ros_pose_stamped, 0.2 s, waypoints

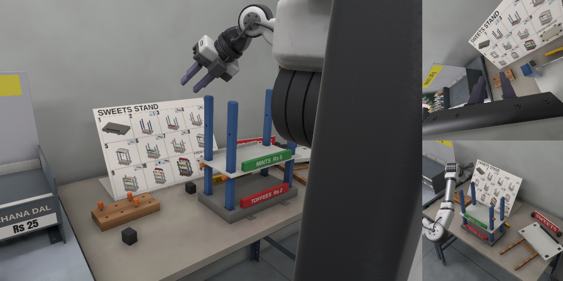R 720 -121 365, 67 33 -66, -10 -84 -53, 31. Base. Camera 69 283 457, 77 -56 -31, -58 -81 1
pose: {position: {x: 0.7198, y: -0.1205, z: 0.3654}, orientation: {x: -0.899, y: 0.146, z: -0.336, w: 0.240}}
gripper: {position: 0.0305}
base: {forward: 0.0000, left: 0.0000, turn_left: 0.000}

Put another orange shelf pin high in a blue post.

pose: {position: {x: 0.7390, y: -0.0750, z: 0.3347}, orientation: {x: -0.913, y: 0.091, z: -0.351, w: 0.186}}
base: {forward: 0.0000, left: -0.0001, turn_left: 0.000}
